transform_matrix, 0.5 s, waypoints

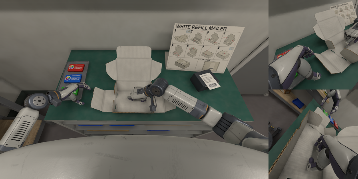R 425 -18 811, 9 -2 -100, 15 99 -1, 30, tips 16 16 107, 16 78 108, 6 44 74, -10 40 66, -22 39 59. L 421 281 889, 5 -47 -88, -95 26 -19, 74, tips 15 -2 124, 21 -91 126, 4 -91 125, -13 -92 122, -28 -93 108. Base. Head 0 60. Camera 117 0 1485, 50 0 -87, 0 -100 0
right matrix: -0.985 0.150 0.087 0.425 0.149 0.989 -0.020 -0.018 -0.089 -0.007 -0.996 0.811; gripper: 0.030; thumb: 0.016 0.016 0.107; index: 0.016 0.078 0.108; middle: 0.006 0.044 0.074; ring: -0.010 0.040 0.066; little: -0.022 0.039 0.059
left matrix: -0.316 -0.948 0.049 0.421 -0.845 0.257 -0.468 0.281 0.431 -0.189 -0.882 0.889; gripper: 0.074; thumb: 0.015 -0.002 0.124; index: 0.021 -0.091 0.126; middle: 0.004 -0.091 0.125; ring: -0.013 -0.092 0.122; little: -0.028 -0.093 0.108
base: 0.000 0.000 0.000
head: 0.001 1.046

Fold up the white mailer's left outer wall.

right matrix: -0.985 0.150 0.087 0.425 0.148 0.989 -0.021 -0.018 -0.089 -0.008 -0.996 0.811; thumb: 0.016 0.017 0.106; index: 0.016 0.079 0.108; middle: 0.006 0.044 0.075; little: -0.021 0.039 0.059
left matrix: 0.009 -0.966 0.258 0.420 -0.789 -0.166 -0.592 0.291 0.615 -0.198 -0.763 0.864; middle: 0.004 -0.092 0.125
